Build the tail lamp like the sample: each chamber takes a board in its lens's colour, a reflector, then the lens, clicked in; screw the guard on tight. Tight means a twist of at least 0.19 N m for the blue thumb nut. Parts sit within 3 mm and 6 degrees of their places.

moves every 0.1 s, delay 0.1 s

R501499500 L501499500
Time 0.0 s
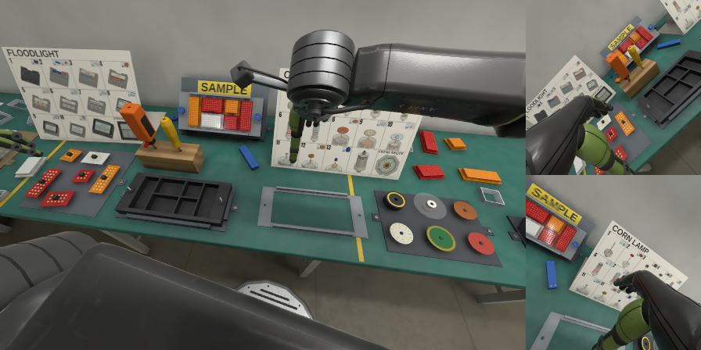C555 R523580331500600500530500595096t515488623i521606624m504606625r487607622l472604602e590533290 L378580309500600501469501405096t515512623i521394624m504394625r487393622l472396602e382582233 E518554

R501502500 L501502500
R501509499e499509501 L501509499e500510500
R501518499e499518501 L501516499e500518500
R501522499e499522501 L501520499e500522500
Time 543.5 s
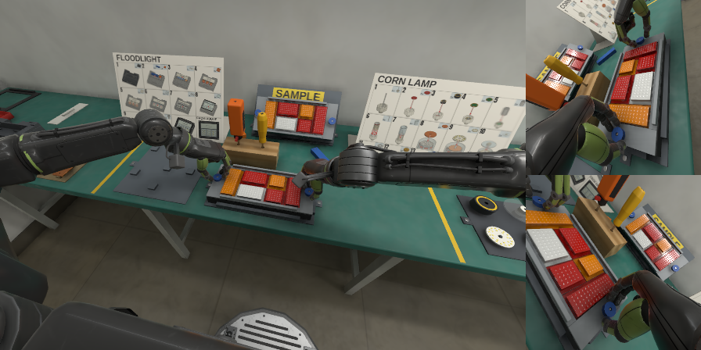C548 R535617338501600500475501597026t515526624i524568625m506567625r490541566l479539560e609545284 L467614352500600501416500445023t517472624i524433625m505435625r490458556l478458551e387557295 E512548

L501499499500462500500e502510501
L501499499500459500500
L501499500501455500500t499501500r500502503l500500503
L501498500501453500500
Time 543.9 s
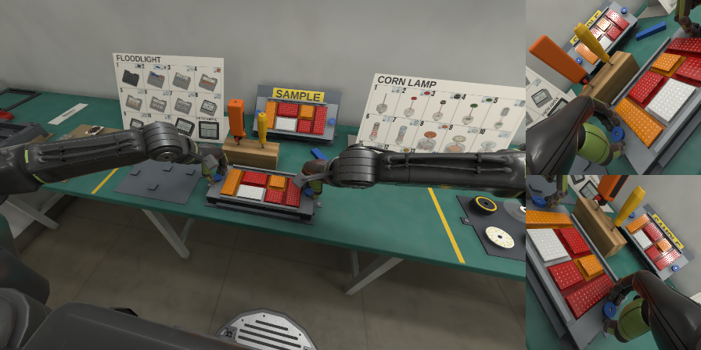C548 R535618338501600500475501597026t515526624i524568625m506567625r490541566l479539560e609545284 L467615352500600500461500408024t517472624i524433625m505434625r490458557l478458551e388560295 E512548

L501498500501455500500t498501500m501499500r500501506l500501503
L501500500501465501500l501503504
L501503499500477501500r500500504l501503504
L500503498500488501500
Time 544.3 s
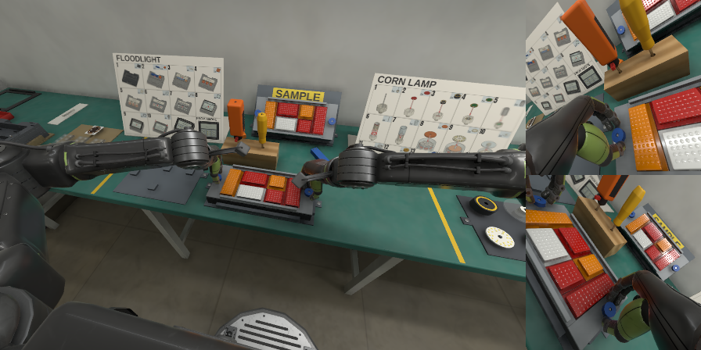C548 R535618337501600500475501597026t515526624i524568625m506567625r490541566l479539560e608546284 L467615353500600502518502402025t516473624i524433625m506433625r490460563l479460556e396563305 E512548

Lr500500502l500500502
L500499499
Lr500500501l500500502
hold
hold
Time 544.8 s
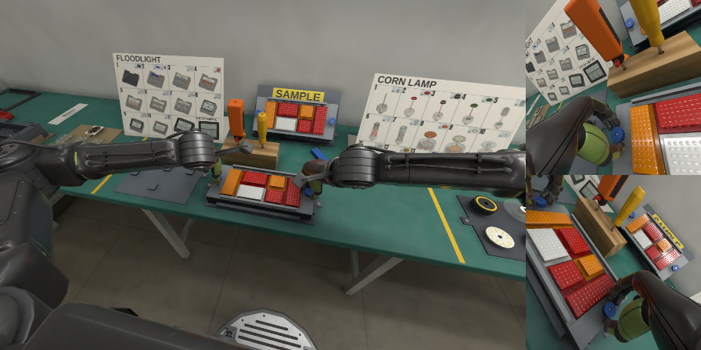C548 R535618337501600500475501597026t515526624i524568625m506567625r490541566l479539560e609545284 L467616352500600502524502403025t516473624i524433625m506433625r490460566l479461559e399565307 E512548

Rt500504500i499495500m500495500
hold
R501499500i500495500m500495500
Rt500498500i500495500m500495500
Ri500500499m500495500
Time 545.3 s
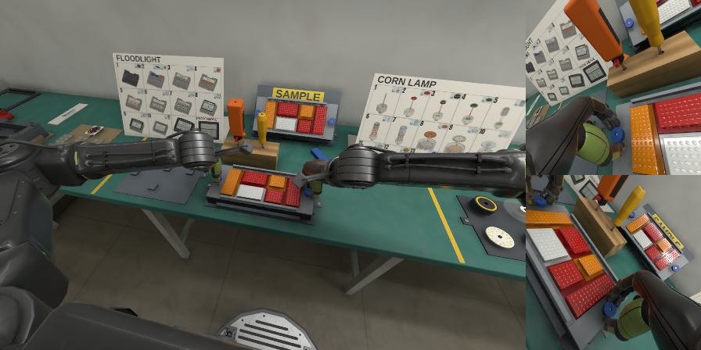C548 R535618338501600500475501597021t515527624i524563626m506563625r490541566l479539560e609545284 L467616353500600502524502403025t516473624i524433625m506433625r490460566l479461560e399564307 E512548

Rt500502500i500498500m500500499
Rt501516496i499494498m500496497r500500499l500500499
Rt502526492i498488496m500491495r500500497l500500497
R500499498500502500500t503525492i498488496m500490496l501500497
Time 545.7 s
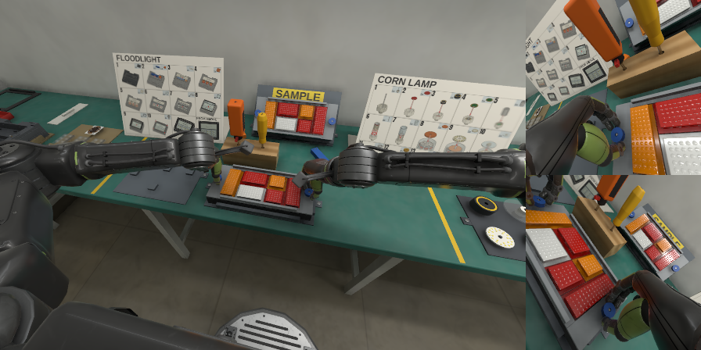C548 R535618338501600500475501597019t515527624i524562626m506561625r490541565l479539559e609545284 L467616352500600501524501403025t516473624i524433625m506433625r490460566l479461560e399564307 E512548

R500499499500504500500i498487496r500500497
R500499499500508500500m499490496r500500497l501501498
R500499499501514500500l500500498
R500499499501517500500r500500497l500500498
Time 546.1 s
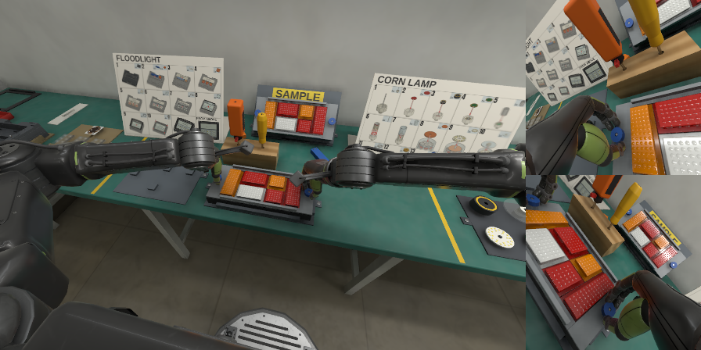C548 R535618338501600499482501598016t514529624i524561626m507560625r490541562l479540556e608546285 L467616352500600501524502403025t516473624i524433625m506433625r490460566l479461560e399564307 E512548

R500499499500518500500t506527490i497487495m499488495l500500498
R501499499500518500500t509530488i497486494m499486493r500501497l500501498
R501499499500518500500t511533486i496484493m499484492l500501498
R501499499500515500500l500501498e488499508
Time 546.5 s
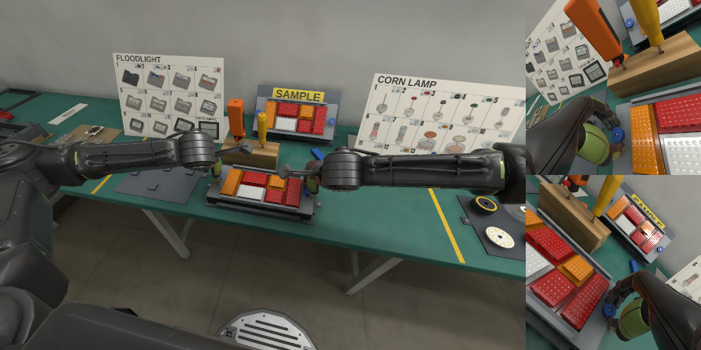C548 R535618338501600500507500600015t510530623i525560625m505560625r490541559l479540553e604548288 L467616352500600501524501403025t516473624i524433625m506433625r490460566l479461560e399564307 E512548

R500499499500511500500t512531487i496483493m501487494r499501498
R501499499500508499500t513531487m501487494l500501499
R500499499500506500500
R500499499500506500500
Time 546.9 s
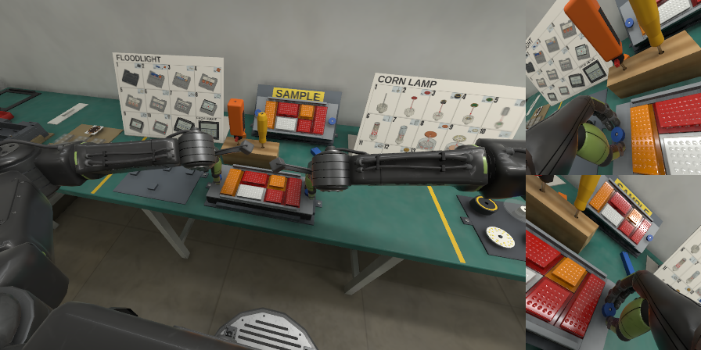C548 R536617338501600500525500597014t510531623i525560625m506559625r490542556l478541551e600547291 L467615352500600501524501403025t516473624i524433625m506433625r490460566l479461560e399564307 E512548

R500499499500506500500t515532486r500501500
R500499499500506500500
R500499500500506500500
R500499500500507500500
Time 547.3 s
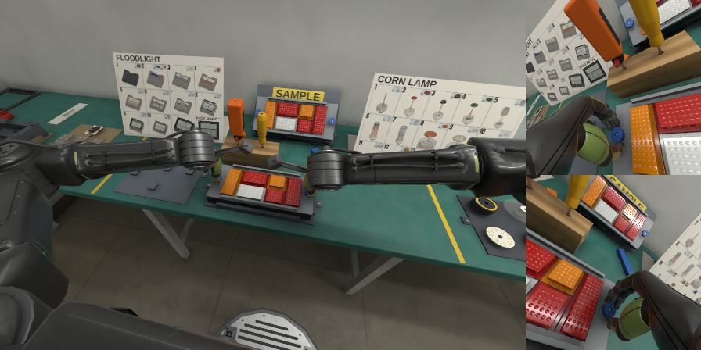C548 R535617337501600500533500595014t510531623i525560625m505559625r490543556l478542551e598548292 L467615353500600501524502403025t516473624i524433625m506433625r490460566l479461560e399564307 E512548

R500499499500507500500t516532486i496482492
R500499499500506500500
R501499499500506500500
R501499499500507500500
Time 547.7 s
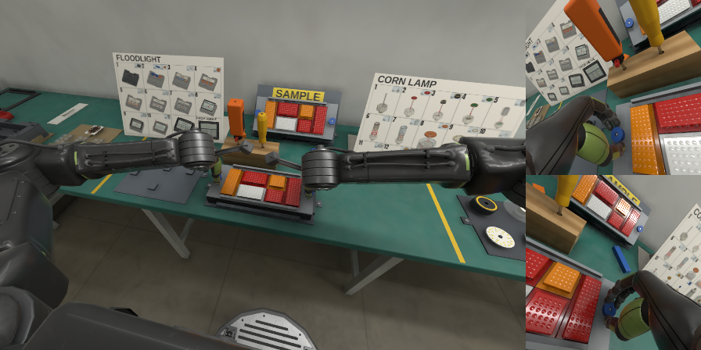C548 R535617338501600500541500591014t515530624i526559625m505560625r490543556l478542551e596548293 L467615353500600501524501403025t516473624i524433625m506433625r490460566l479461560e399564307 E512548

R501499499500507500500
R501499499500506500500
R501499499500506500500
R501499499500507500500
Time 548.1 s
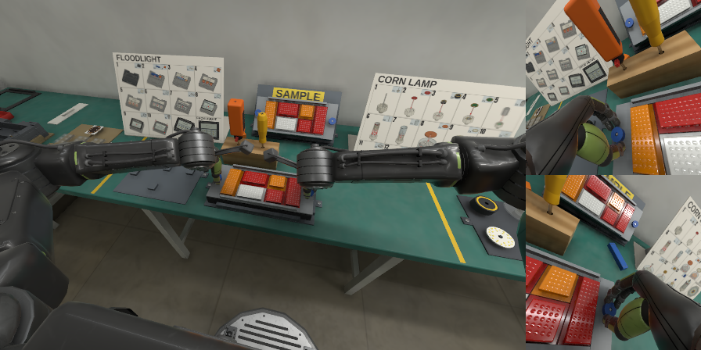C548 R535617337501600500549500587014t515530624i526559625m505560625r490543556l478542551e594549294 L467615352500600501524501403025t516473624i524433625m506433625r490460566l479461560e399564307 E512548

R501499499500507500500
R501499499501509500500e491498504
R501499499501514500500
R501499499500513500500
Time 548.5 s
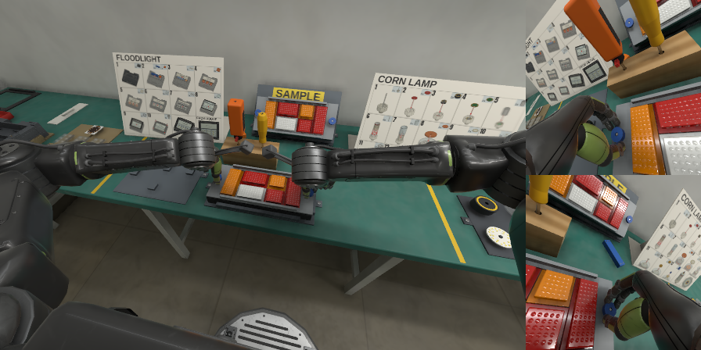C548 R535617337501600500557500582014t515530624i526559625m505560625r490543556l478542551e592549295 L467615352500600501524501403025t516473624i524433625m506433625r490460566l479461560e399564307 E512548

R501499499500498500500
R501499499t512532486i494482493m500484492 L501499499
hold
hold
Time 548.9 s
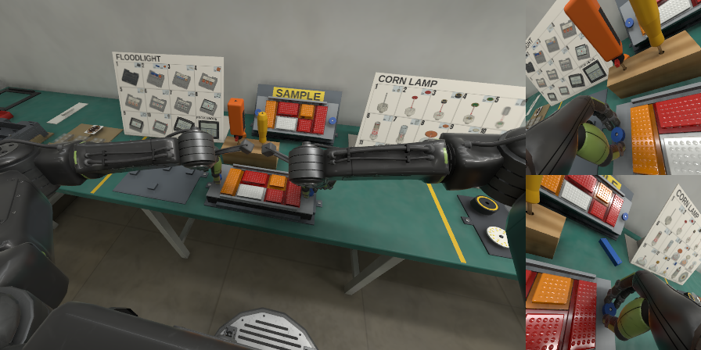C548 R535617337501600500560499580015t516530624i525560625m506560625r490543556l478542551e591549296 L467615352500600502524502403025t515473624i524433625m506433625r490460566l479461560e399564307 E512548

hold
Lt500497500i500502500m500503500
Lt500495500i500504500m500504500
Lm500505500
Lt500501500i500504500m500505500
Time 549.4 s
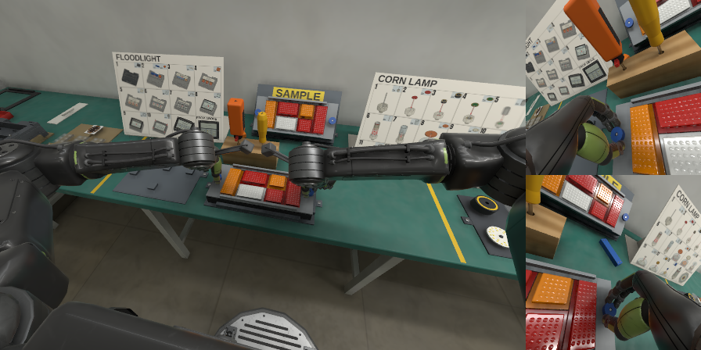C548 R535617338501600500560499580015t516530624i524560625m507561625r490543556l478542551e591549296 L467615352500600501524501403021t515471625i524435625m506436625r490460566l479461560e399564307 E512548

Li500499500m500502500
Lt501488497i499504499m500504498l500500499
Lt502474492i498510497m499509496r500500497l501500497
Lt502471489i498513495m499512494
Lt502477492i499512496m499511495r500500497l501499497
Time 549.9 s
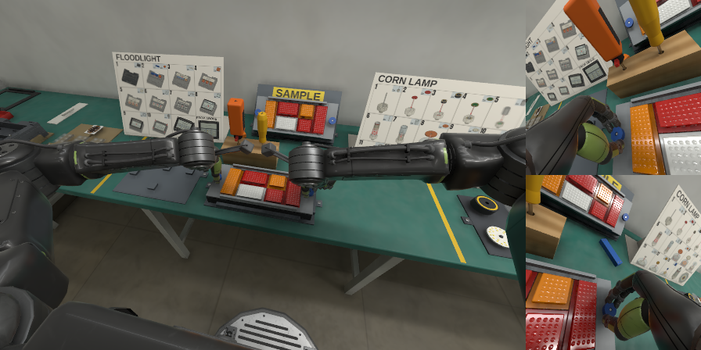C548 R535617338501600500560499580015t516530624i524560625m507561625r490543556l478542551e591549296 L467615352500600501524501403017t515469624i523436625m506438625r490460564l479461558e399564307 E512548

L500499499500502500500t503476492i498513496m500512495r500500497l501499497
L500499499500505500500t503476491
L501499499500511500500t503475490i498513496r500500497l500500498
L501499499500515500500t502474490i498514495r499500497l500500498
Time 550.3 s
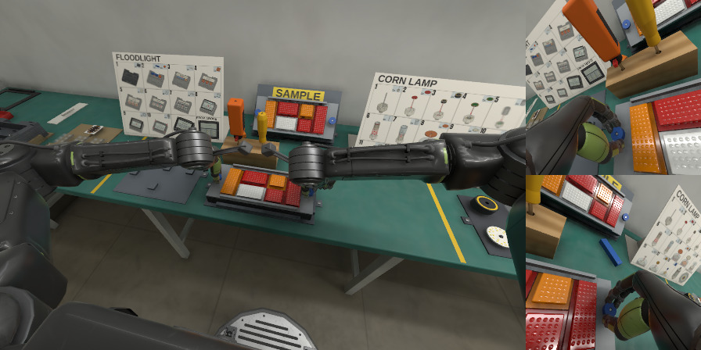C548 R535617338501600500560499580015t516530624i524560625m507561625r490543556l478542551e591549296 L467615352500600501519501402016t516469624i523437625m507439625r491460561l480460555e398564306 E512548

L501499499500517500500t502472489i498515495l500500498
L502499499500518500500t501470487i498517494m499513494r500499498l500499498
L502499499500518500500t500468486i498518493m499513493
L502499499500518500500t498468486r500499499l500499499
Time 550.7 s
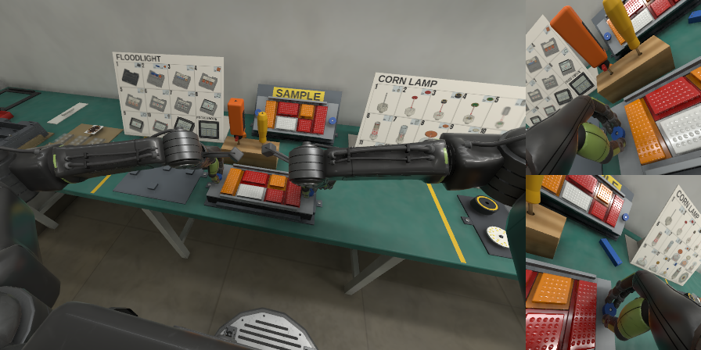C548 R536617338501600500560499580015t516530624i524560625m507561625r490543556l478542551e591549296 L467615353500600501494501400015t519468624i524436625m506440624r490459558l479460552e394563302 E512548

L502498499500518500500r499499499
L502498498501518500500
L502498498501515500500t495470486m500512494r500499499l500499499
L502498498500510499500
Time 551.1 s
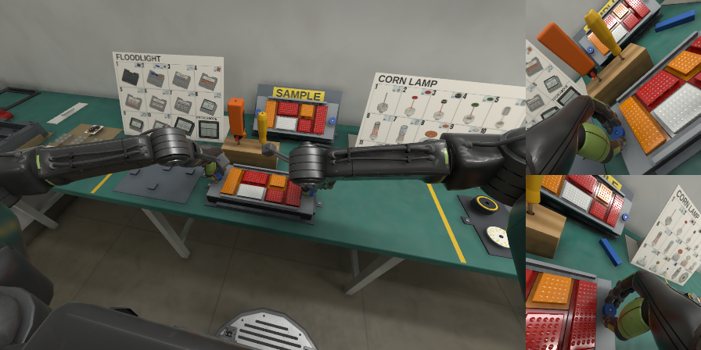C549 R536617337501600500560499580015t516530624i524560625m506561625r490543556l478542551e591549296 L467615353499600502469502405014t521467624i524436625m505440624r490458557l478459551e390562297 E512548

L502498499500507499500
L502498499500506500500t494471487i497519493r500499500
L502498498500506500500
L502498498500507500500
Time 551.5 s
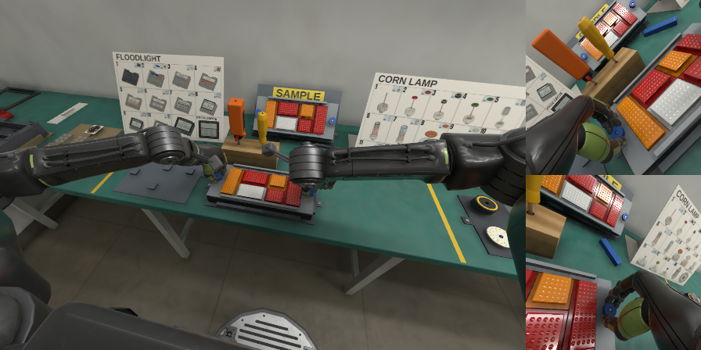C548 R536617338501600500560499580015t516530624i524560625m506561625r490543556l478542551e591549296 L467615353500600502459501409014t521467624i525436625m505440624r490458556l478458551e388562296 E512548

L502498498500507500500t492471487
L502498498500507500500
L502498498500507500500
L502498498500506500500
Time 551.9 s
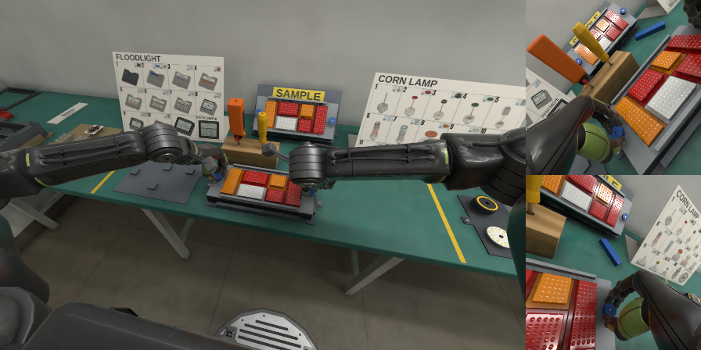C549 R536617337501600500560499580015t516530624i524560625m506561625r490543556l478542551e591549296 L466615353500600502451501413014t520467624i526436625m505440624r490457556l478458551e388561295 E512548

L502498498500506500500t491471487
R501499499500500500500 L501499499500499500500
hold
Rt510532486
